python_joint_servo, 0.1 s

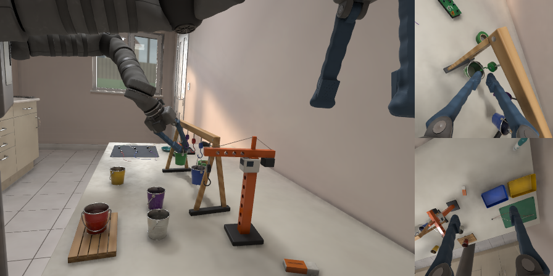R joints 99 10 75 73 36 133 78, 451 -652 1120, 0 0 -100, -52 -85 0, 124. L joints 102 5 -121 102 -152 81 -47, 587 -39 917, 66 1 -75, 51 -73 44, 13. Camera 151 -777 1114, 59 79 -18, 81 -58 8
right.servo_j([1.730, 0.178, 1.313, 1.267, 0.634, 2.317, 1.364])
right.gripper.move(0.124)
left.servo_j([1.779, 0.081, -2.118, 1.782, -2.648, 1.417, -0.817])
left.gripper.move(0.013)

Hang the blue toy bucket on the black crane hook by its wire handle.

left.servo_j([1.817, 0.086, -2.109, 1.852, -2.644, 1.458, -0.796])
